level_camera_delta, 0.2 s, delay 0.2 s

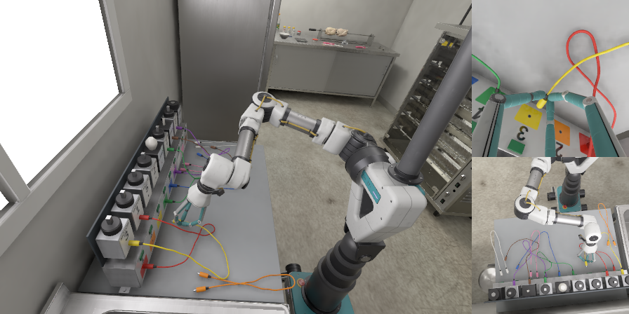R -128 737 533, -40 92 -2, 1 -1 -100, 4, tips 0 -17 199, 3 -1 198, -5 3 200. Base. Camera 781, 6 61 79, 100 -9 0

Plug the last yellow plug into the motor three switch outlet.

R479499502500503499502t500506498i489496496m514492494
